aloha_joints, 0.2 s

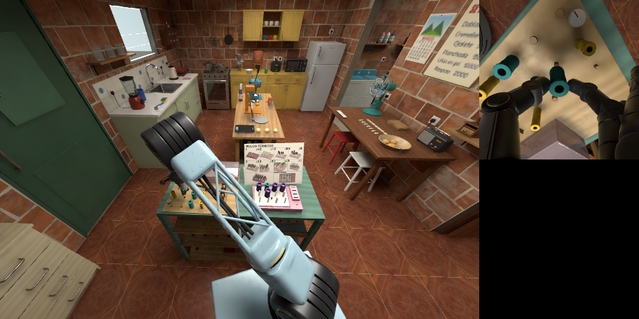R joints -39 49 -18 89 21 40 -15, 746 360 970, 8 5 -100, 88 47 9, 23, tips 0 -25 175, 30 109 169, 0 22 178, -30 110 169. Torso joints 605. Base. Head -15 41. Camera 22 181 1765, 73 -20 -65, -27 -96 0
[-0.687, 0.856, -0.308, 1.546, 0.365, 0.699, -0.268, 0.15, 0.000, -0.025, 0.175, 0.030, 0.109, 0.169, 0.000, 0.022, 0.178, -0.030, 0.110, 0.169, 0.605, 0.000, 0.000, 0.000, -0.269, 0.708]

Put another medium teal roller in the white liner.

[-0.682, 0.783, -0.325, 1.589, 0.350, 0.734, -0.285, 0.06, 0.000, -0.009, 0.170, 0.030, 0.106, 0.171, 0.000, -0.002, 0.167, -0.030, 0.104, 0.173, 0.604, 0.000, 0.000, 0.000, -0.268, 0.708]
